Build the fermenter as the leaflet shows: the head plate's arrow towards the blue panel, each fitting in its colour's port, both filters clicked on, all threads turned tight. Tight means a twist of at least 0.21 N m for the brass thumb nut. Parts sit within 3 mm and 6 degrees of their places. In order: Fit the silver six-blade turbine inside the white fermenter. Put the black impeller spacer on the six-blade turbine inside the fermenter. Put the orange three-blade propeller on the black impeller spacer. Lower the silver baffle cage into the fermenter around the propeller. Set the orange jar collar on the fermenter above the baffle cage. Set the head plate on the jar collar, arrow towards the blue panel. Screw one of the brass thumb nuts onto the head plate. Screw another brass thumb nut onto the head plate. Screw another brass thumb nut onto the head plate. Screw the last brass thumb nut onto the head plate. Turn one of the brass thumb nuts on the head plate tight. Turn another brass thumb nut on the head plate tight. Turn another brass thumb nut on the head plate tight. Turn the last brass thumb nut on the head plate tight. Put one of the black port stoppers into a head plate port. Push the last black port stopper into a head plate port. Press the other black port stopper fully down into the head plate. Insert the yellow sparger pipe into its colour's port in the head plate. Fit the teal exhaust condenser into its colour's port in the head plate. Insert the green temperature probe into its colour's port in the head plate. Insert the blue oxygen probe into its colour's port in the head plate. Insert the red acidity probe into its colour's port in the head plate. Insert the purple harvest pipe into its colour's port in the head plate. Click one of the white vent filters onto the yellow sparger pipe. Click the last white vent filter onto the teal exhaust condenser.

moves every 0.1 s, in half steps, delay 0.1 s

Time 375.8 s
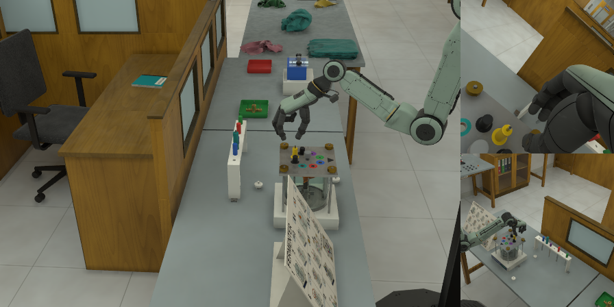C529 R544715669492600500400492500031t520531649i531582650m508582650r487549580e650695636

R431484573500520500500
R426488567502522499500
R422490563503522500500
R417490560501520502500
R415492558501520502500
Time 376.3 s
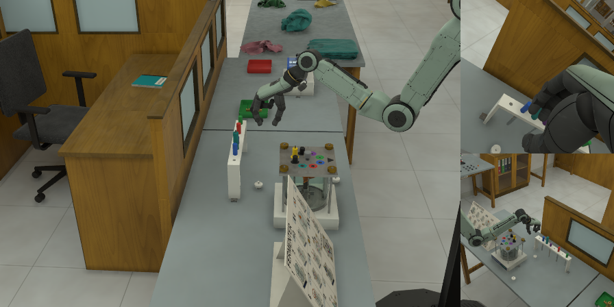C529 R524712688494600501402493520032t520531648i531582650m508582650r487549580e631689647

R415494558501522502500
R415498555501522502500
R418506553501520502500
R433518542501516502500
R460532524503512503500
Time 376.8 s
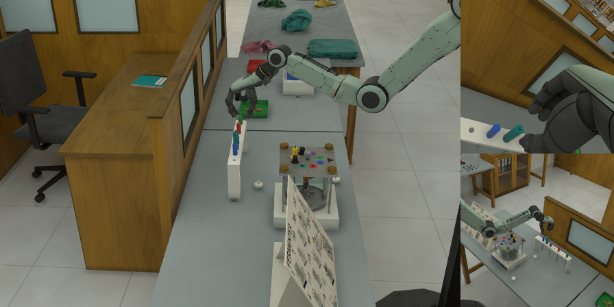C529 R502712704494600501408494538032t520531648i531582650m508582650r487549580e611676656

R484534509
R497520500
hold
hold
R502502499
